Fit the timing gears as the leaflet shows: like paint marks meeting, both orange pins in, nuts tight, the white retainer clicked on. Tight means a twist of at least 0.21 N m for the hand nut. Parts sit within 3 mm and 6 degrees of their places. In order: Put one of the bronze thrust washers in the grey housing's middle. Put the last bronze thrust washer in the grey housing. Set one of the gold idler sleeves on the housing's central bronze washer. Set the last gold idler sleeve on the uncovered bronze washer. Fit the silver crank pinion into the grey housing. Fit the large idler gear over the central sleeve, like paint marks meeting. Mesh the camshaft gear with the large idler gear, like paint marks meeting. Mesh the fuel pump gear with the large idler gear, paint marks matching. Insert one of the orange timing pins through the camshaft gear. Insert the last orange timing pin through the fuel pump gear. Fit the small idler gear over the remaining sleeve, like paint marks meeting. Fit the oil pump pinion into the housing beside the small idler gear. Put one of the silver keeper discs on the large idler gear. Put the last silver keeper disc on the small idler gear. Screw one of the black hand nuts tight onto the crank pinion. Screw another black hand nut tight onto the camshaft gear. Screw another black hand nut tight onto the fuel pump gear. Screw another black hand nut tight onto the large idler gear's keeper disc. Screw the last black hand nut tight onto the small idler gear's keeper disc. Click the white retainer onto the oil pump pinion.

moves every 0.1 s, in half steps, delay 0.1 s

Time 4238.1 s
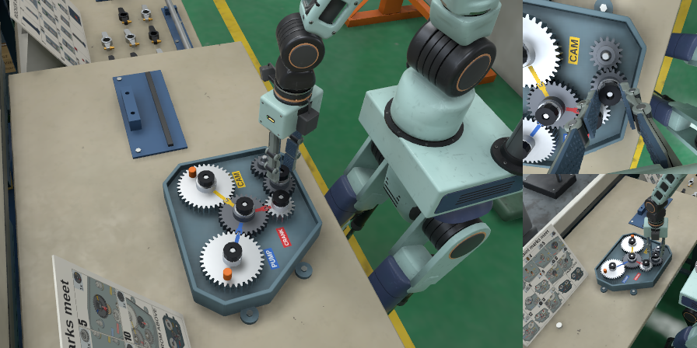C549 R524679410500600500572500570032e570535416

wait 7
R500500500500500500514
R500500500500500500509
hold
hold
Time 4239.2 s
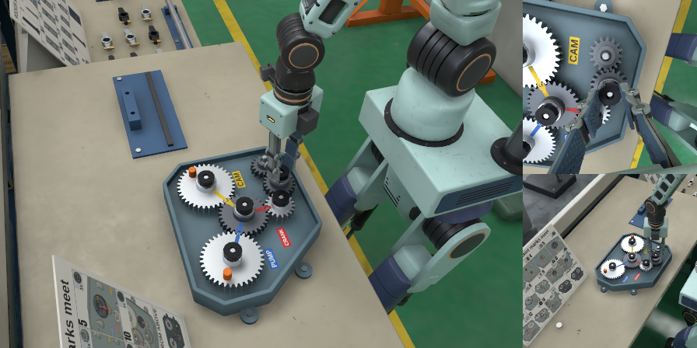C549 R524679410500600500572500570031e570535416

hold
hold
hold
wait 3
R500500500500500500478
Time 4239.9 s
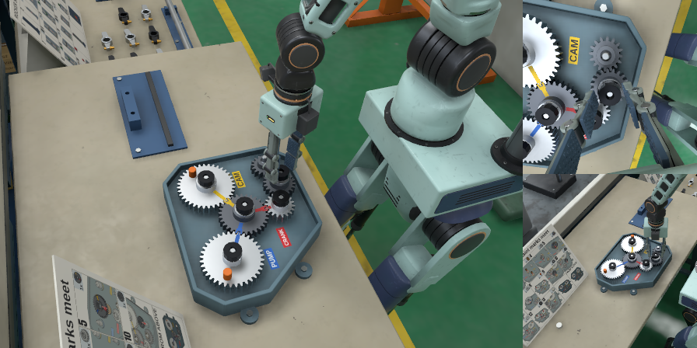C549 R524679410500600500572500570040e570535416

hold
hold
hold
hold
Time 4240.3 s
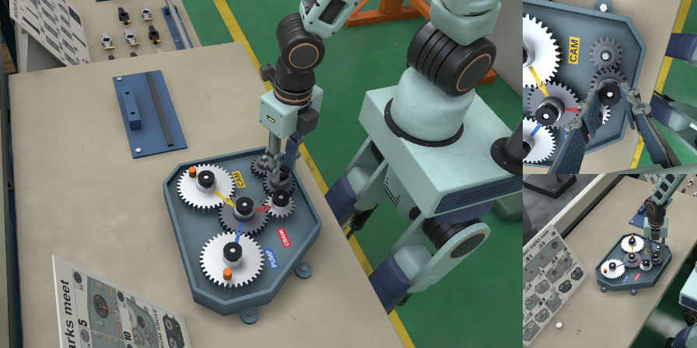C549 R524679410500600500572500570032e570535416

hold
hold
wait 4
R500500500500500500514
R500500500500500500509
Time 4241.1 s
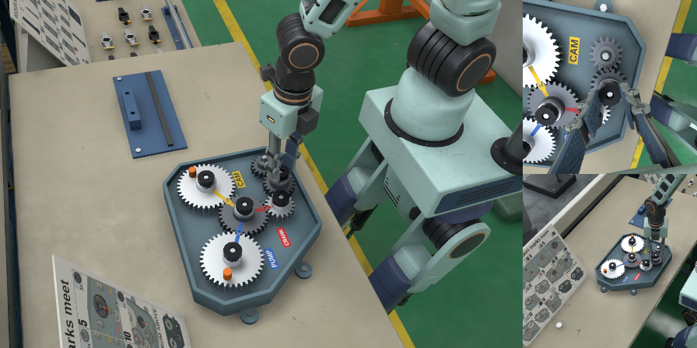C549 R524679410500600500572500570031e570535416

hold
hold
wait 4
R500500500500500500478
hold
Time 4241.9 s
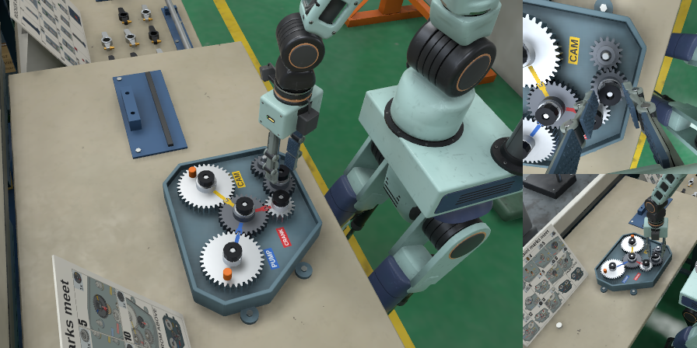C549 R524679410500600500572500570040e570535416

hold
hold
hold
hold
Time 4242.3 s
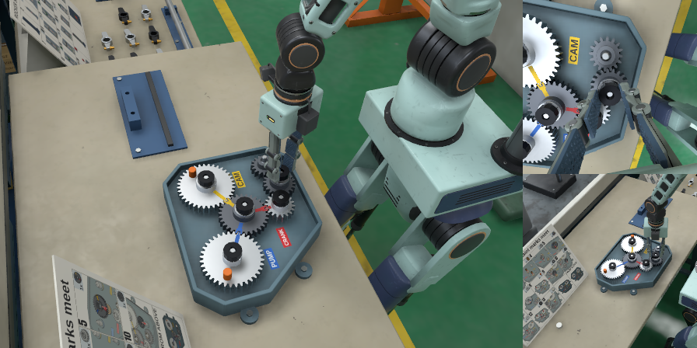C549 R524679410500600500572500570032e570535416

hold
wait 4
R500500500500500500514
R500500500500500500509
hold
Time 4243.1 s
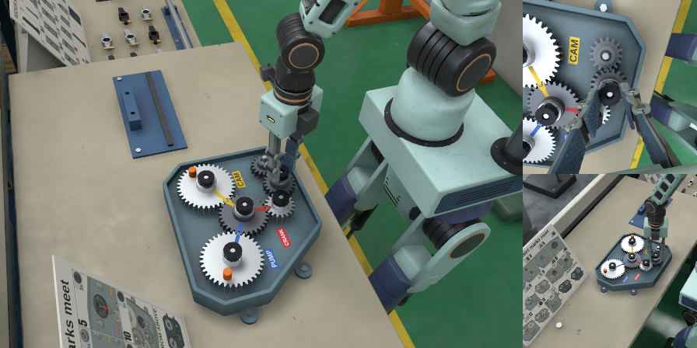C549 R524679410500600500572500570035e570535416

hold
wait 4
R500500500500500500478
hold
hold
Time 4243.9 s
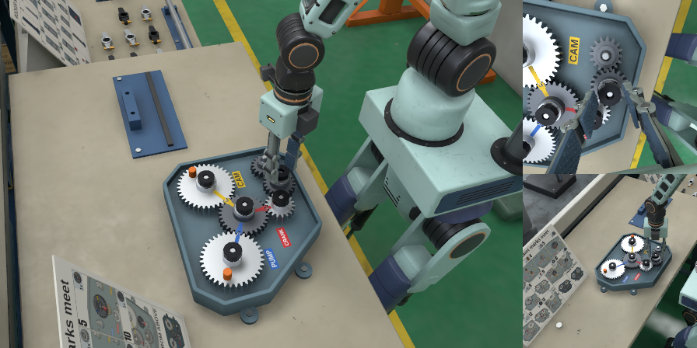C549 R524679410500600500572500570038e570535416

hold
hold
hold
hold
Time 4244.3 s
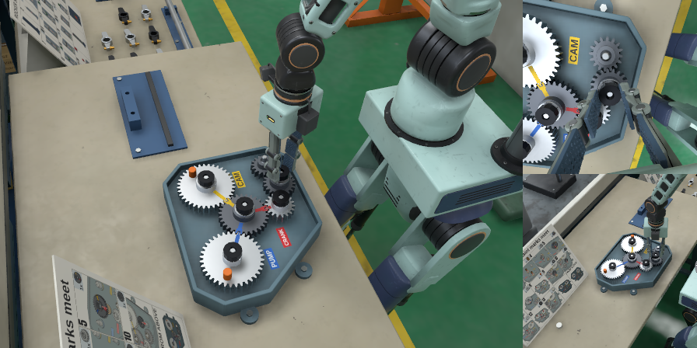C549 R524679410500600500572500570031e570535416

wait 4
R500500500500500500515
R500500500500500500509
hold
hold
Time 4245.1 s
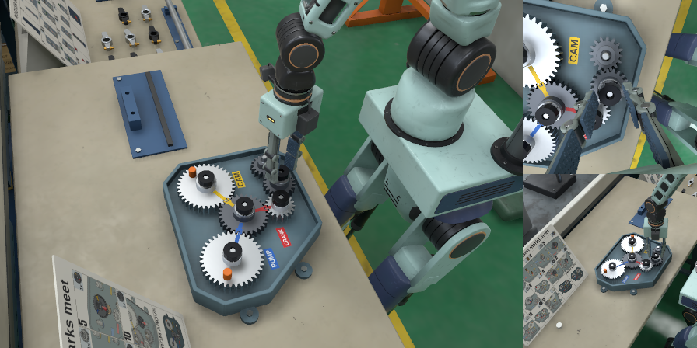C549 R524679410500600500572500570040e570535416

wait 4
R500500500500500500478
hold
hold
hold
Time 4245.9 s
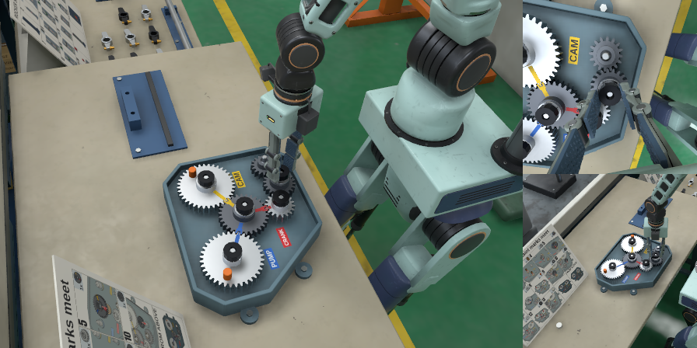C549 R524679410500600500572500570032e570535416

hold
hold
hold
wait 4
R500500500500500500515
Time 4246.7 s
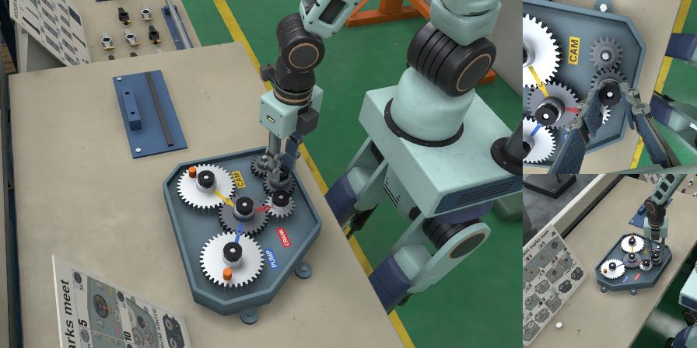C549 R524679410500600500572500570031e570535416

R500500500500500500509
hold
hold
hold
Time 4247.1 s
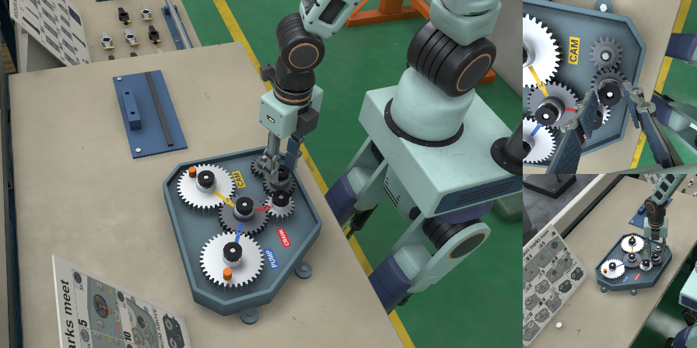C549 R524679410500600500572500570040e570535416

hold
hold
hold
R500500500500500500478
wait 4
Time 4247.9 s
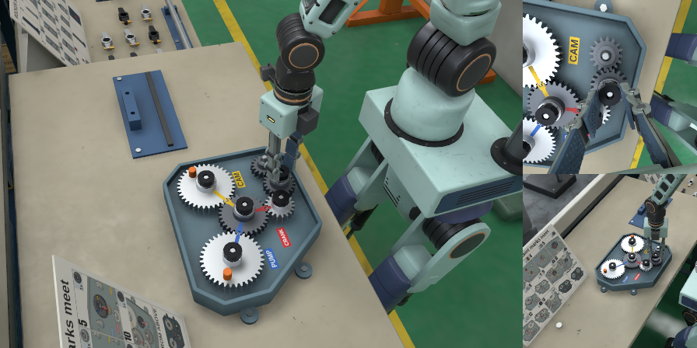C549 R524679410500600500572500570032e570535416

hold
hold
hold
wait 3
R500500500500500500515
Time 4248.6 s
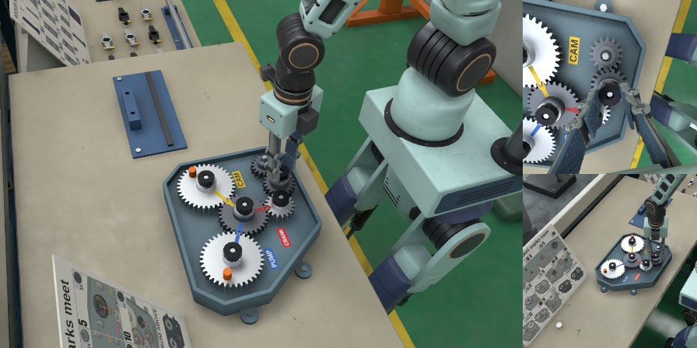C549 R524679410500600500572500570031e570535416

R500500500500500500509
hold
hold
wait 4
R500500500500500500478
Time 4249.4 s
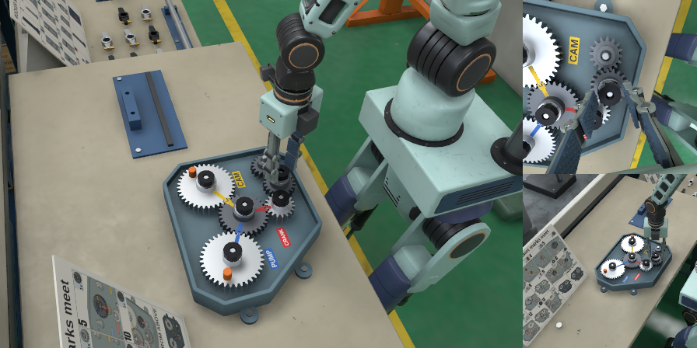C549 R524679410500600500572500570040e570535416

hold
hold
hold
hold
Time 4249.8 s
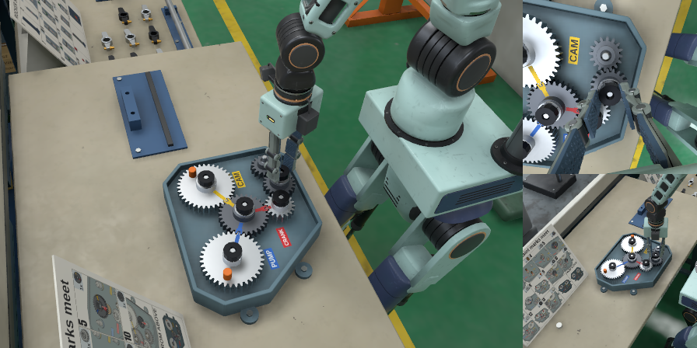C549 R524679410500600500572500570032e570535416

hold
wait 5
R500500500500500500515
R500500500500500500509
hold
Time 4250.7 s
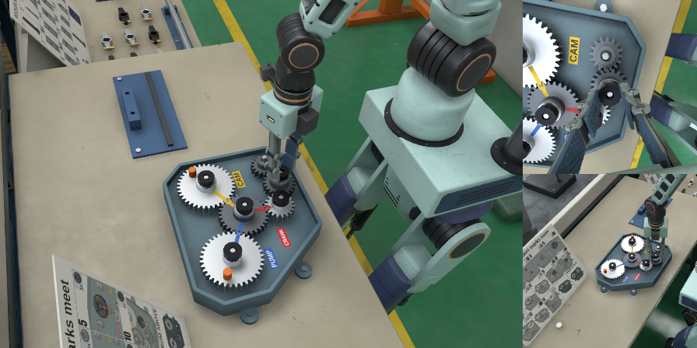C549 R524679410500600500572500570031e570535416

hold
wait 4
R500500500500500500478
hold
hold
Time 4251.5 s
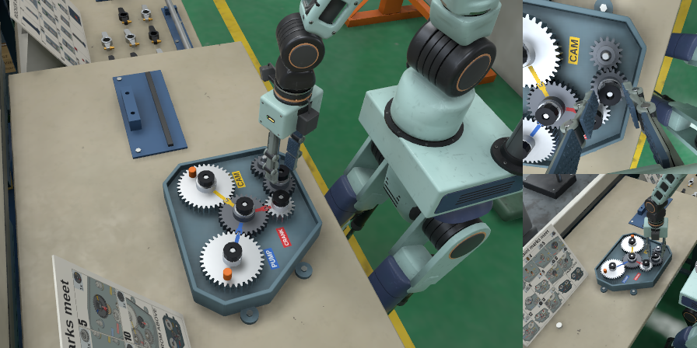C549 R524679410500600500572500570040e570535416

hold
hold
hold
hold
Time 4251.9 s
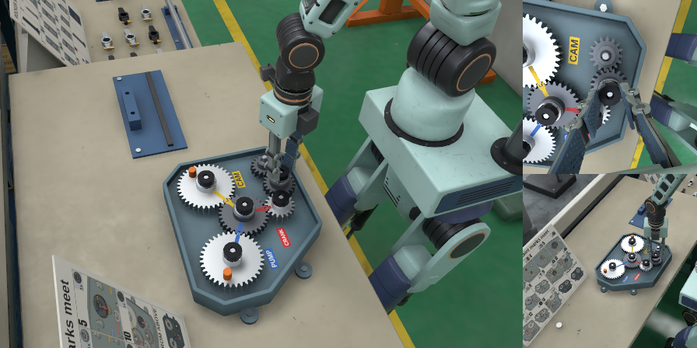C549 R524679410500600500572500570031e570535416

hold
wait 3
R500500500500500500515
R500500500500500500509
hold
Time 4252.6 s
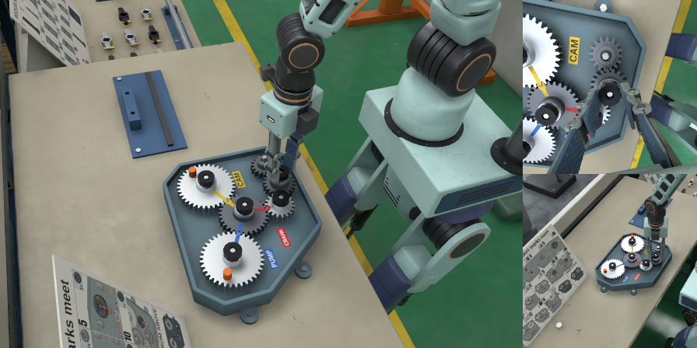C549 R524679410500600500572500570037e570535416

hold
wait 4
R500500500500500500478
hold
hold
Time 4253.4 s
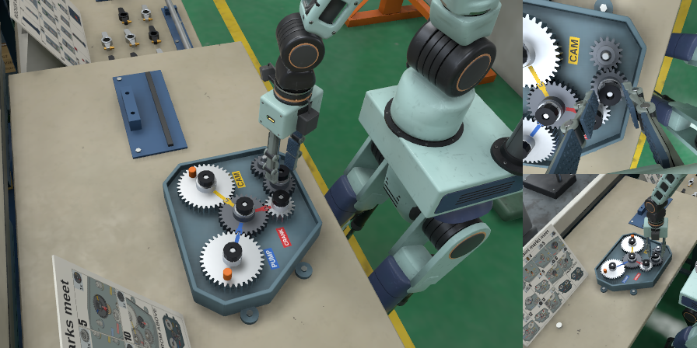C549 R524679410500600500572500570037e570535416

hold
hold
hold
hold
